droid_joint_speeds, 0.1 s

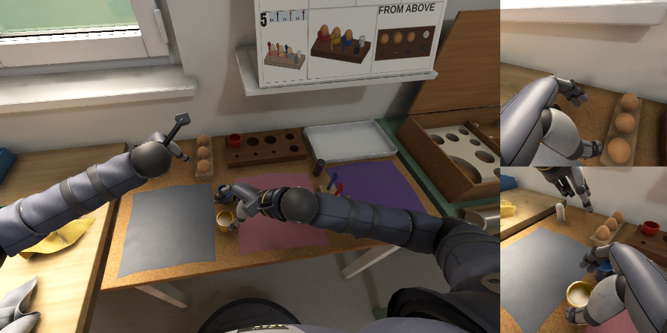R joints 28 42 -63 128 -157 50 -106, 391 7 77, -9 58 -81, 96 26 7, 65, tips 15 7 124, 24 87 125, 6 87 125, -10 40 66, -21 39 59. L joints 55 37 -71 111 14 -84 117, 592 120 123, 37 -34 -86, -77 -64 -8, 64, tips 15 -7 124, 24 -86 125, 6 -86 125, -9 -40 66, -21 -39 60. Torso joints 665. Base. Head -10 52. Camera 124 -13 609, 61 -11 -79, -17 -98 0

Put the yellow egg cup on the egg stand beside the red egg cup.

[-0.08, -0.01, -0.04, -0.11, -0.09, -0.13, -0.02, 0.31, 0.000, 0.000, 0.000, 0.000, 0.000, 0.000, 0.000, 0.000, 0.000, 0.000, 0.000, 0.000, 0.000, 0.000, 0.000, 0.00, 0.00, 0.00, 0.00, 0.00, 0.00, 0.00, 0.33, 0.000, 0.000, 0.000, 0.000, 0.000, 0.000, 0.000, 0.000, 0.000, 0.000, 0.000, 0.000, 0.000, 0.000, 0.000, 0.000, 0.000, 0.000, 0.00, 0.00, 0.00]
